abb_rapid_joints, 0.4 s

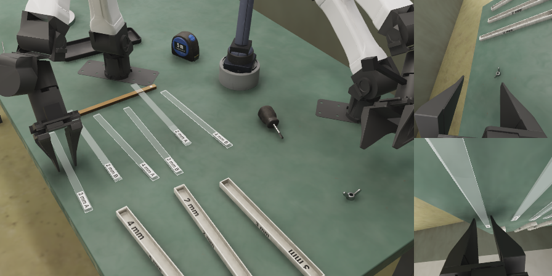R joints -2 5 130 15 62 -40, 407 -260 13, 45 45 -77, -71 70 -1, 30. L joints -45 -56 163 33 50 93, 281 318 108, 80 -10 -58, -53 -58 -62, 75. Camera 985 182 674, -73 -19 -66, -27 96 1
T_ROB_R: MoveAbsJ [-2.5,4.8,130.4,15.3,61.8,-40.4], vmax, fine, tool0;
T_ROB_R: g_MoveTo 30.4;
T_ROB_L: MoveAbsJ [-44.7,-56.1,162.5,33.1,50.2,93.2], vmax, fine, tool0;
T_ROB_L: g_MoveTo 75.0;

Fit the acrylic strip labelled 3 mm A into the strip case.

T_ROB_R: MoveAbsJ [-2.5,4.9,130.5,14.7,61.6,-40.0], vmax, fine, tool0;
T_ROB_R: g_MoveTo 3.8;
